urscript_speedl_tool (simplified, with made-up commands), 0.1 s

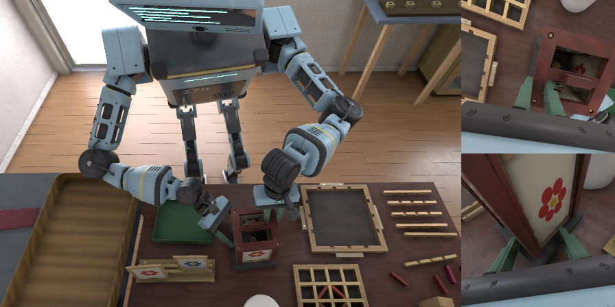R 13 887 326, 71 53 -46, -54 0 -84, 70. L 111 755 327, 0 99 -16, -99 -2 -11, 21. Base. Camera 924, -1 81 59, 100 1 0

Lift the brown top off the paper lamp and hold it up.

right: speedl(in_tool([0.000, 0.000, 0.000, 0.00, 0.00, 0.00]), a=5)
right: rq_move(93)
left: speedl(in_tool([0.001, 0.001, -0.005, -0.06, 0.05, -0.01]), a=5)
left: rq_move(255)
set_base([0.000, 0.000, 0.00])
